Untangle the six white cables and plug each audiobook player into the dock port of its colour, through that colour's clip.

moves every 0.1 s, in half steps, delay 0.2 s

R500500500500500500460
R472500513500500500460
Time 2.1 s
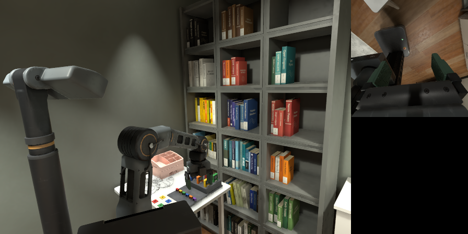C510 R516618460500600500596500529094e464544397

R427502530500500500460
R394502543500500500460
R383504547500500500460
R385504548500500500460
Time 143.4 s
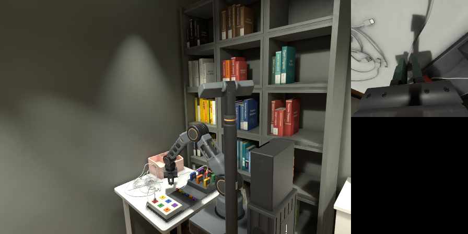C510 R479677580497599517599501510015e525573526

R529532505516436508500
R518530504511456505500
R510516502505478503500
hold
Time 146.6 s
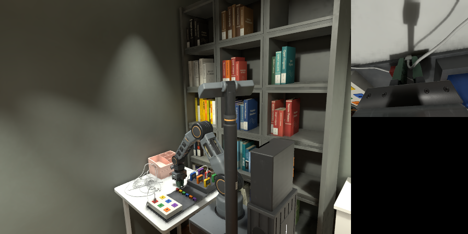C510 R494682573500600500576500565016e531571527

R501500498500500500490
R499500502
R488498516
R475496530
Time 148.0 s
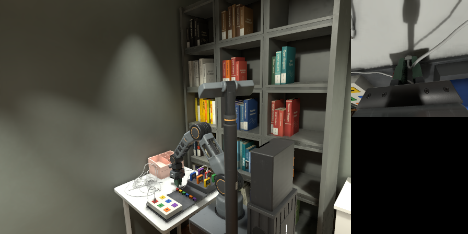C510 R491682577500600500576500565015e529573529

hold
R501510498
hold
hold
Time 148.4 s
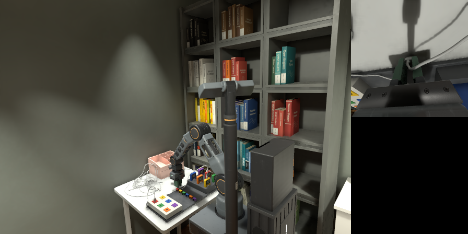C510 R490684578499600500576500565016e528574530

hold
R503502499498500499490
hold
R500496500
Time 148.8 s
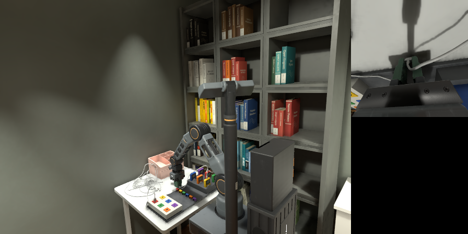C510 R490684578499600500576500565015e528574531

R500480500
R500460500
R501452498
R500456500
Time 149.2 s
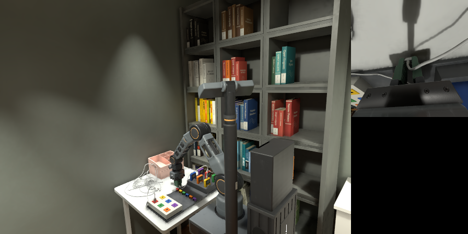C510 R491681578500600499576500565015e529574530

R500472500
hold
hold
R500500500
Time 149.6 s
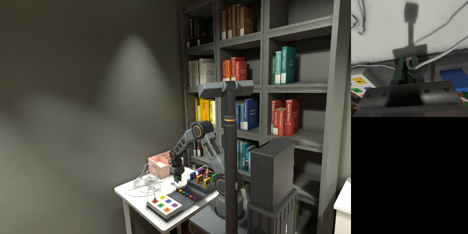C510 R491674577500600500576500565015e532570526

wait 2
R504514495500500500508
R510528489
R513534486
R511530485
R510526489
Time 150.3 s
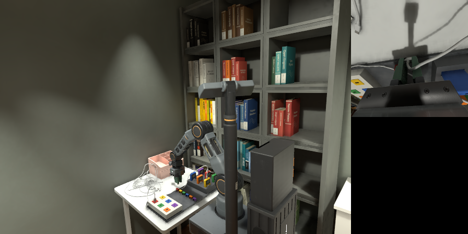C510 R492677576500600499576500565015e531570527

R506520492
R508510493
R506500492
R510496489
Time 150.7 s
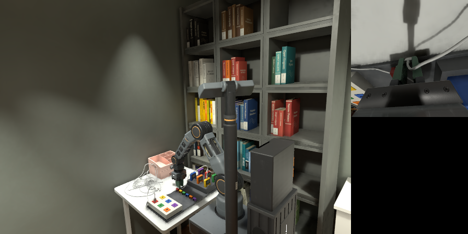C510 R494683574500600499576500565015e530571528

R510498487
R509500491
hold
hold
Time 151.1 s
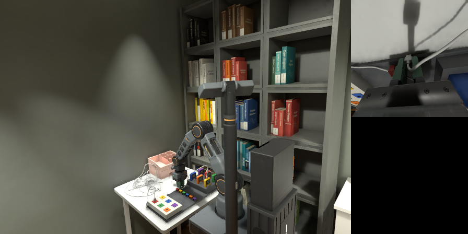C510 R495682572499600500576500565016e531570527

hold
R502500496500500500490
hold
R501500498
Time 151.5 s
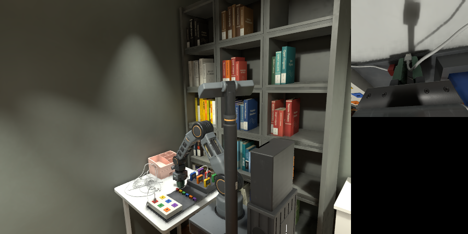C510 R495682572499600500576501565015e532570526

R498496504
R495490506
R495478506
R496468505
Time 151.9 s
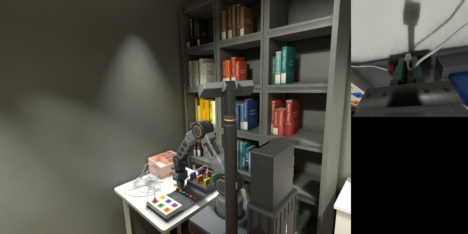C510 R495682572499600500576500565015e532570526

R498462504
R499466502
R500480500
R500492500
